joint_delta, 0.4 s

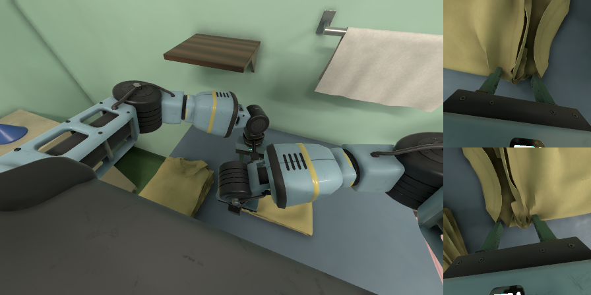R joints 111 2 -109 110 -105 83 110, 342 22 25, 12 -13 -98, 2 -99 13, 63. L joints 108 15 -102 79 96 -71 -117, 507 23 22, -13 -13 -98, -2 99 -13, 62. Torso joints 423. Base. Head 20 52. Camera 176 26 525, 58 21 -78, 35 -94 0

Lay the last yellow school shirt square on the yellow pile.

R494499494495492495499500 L494498499495496504498500 B500500500 E500499
